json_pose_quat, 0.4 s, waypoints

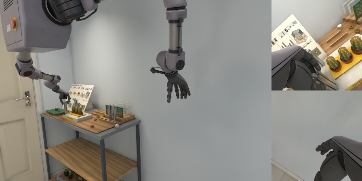R 487 -386 280, 0 0 -100, 100 0 0, 96, tips 15 -12 123, 26 105 124, 5 106 125, -16 106 122, -40 102 103. L 422 666 149, 2 1 -100, -100 3 -2, 30, tips 15 -24 124, 22 -69 125, 5 -70 125, -11 -40 66, -27 -38 59. Base. Camera -299 -806 453, 75 65 -14, 65 -76 -4
{"right": {"position": [0.487, -0.386, 0.280], "rotation": [0.000, -0.707, -0.707, 0.000], "gripper": 0.096, "thumb": [0.015, -0.012, 0.123], "index": [0.026, 0.105, 0.124], "middle": [0.005, 0.106, 0.125], "ring": [-0.016, 0.106, 0.122], "little": [-0.040, 0.102, 0.103]}, "left": {"position": [0.422, 0.666, 0.149], "rotation": [0.012, -0.697, 0.717, -0.002], "gripper": 0.030, "thumb": [0.015, -0.024, 0.124], "index": [0.022, -0.069, 0.125], "middle": [0.005, -0.070, 0.125], "ring": [-0.011, -0.040, 0.066], "little": [-0.027, -0.038, 0.059]}, "base": [0.000, 0.000, 0.000]}

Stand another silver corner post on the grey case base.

{"left": {"position": [0.422, 0.666, 0.194], "rotation": [0.011, -0.696, 0.717, -0.003], "index": [0.023, -0.069, 0.125], "ring": [-0.012, -0.040, 0.066]}}
